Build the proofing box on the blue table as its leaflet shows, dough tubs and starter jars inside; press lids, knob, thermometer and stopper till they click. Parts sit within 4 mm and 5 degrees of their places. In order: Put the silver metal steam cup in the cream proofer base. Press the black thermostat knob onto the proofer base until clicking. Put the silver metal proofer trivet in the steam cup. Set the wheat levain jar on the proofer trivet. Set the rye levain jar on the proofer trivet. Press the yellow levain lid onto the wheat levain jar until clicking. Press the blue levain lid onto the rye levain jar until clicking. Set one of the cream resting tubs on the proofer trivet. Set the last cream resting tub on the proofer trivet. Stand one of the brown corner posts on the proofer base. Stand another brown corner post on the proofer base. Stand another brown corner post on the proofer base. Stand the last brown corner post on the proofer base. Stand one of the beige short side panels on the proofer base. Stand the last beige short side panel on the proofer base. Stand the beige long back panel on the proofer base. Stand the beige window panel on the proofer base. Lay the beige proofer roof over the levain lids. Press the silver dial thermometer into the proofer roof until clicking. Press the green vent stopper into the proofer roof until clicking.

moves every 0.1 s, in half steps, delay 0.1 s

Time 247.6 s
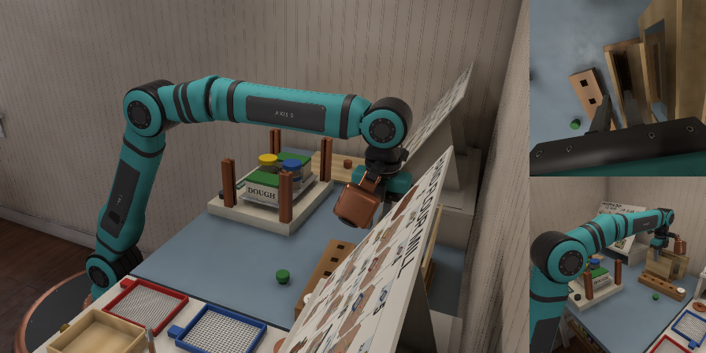C526 R553627443500600500589500455010

R499496501500500500500
R499494501
R499486501
R499474501
R499456501
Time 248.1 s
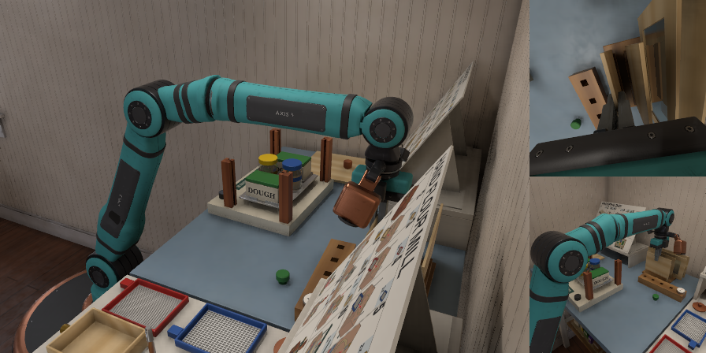C526 R553627443500600500589500455004

R497442503
R497442503
R497452503
R499470501
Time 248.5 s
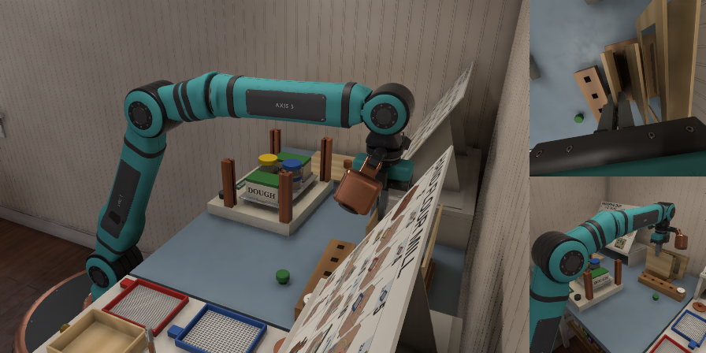C526 R553619443500600500589500455004

hold
hold
hold
hold
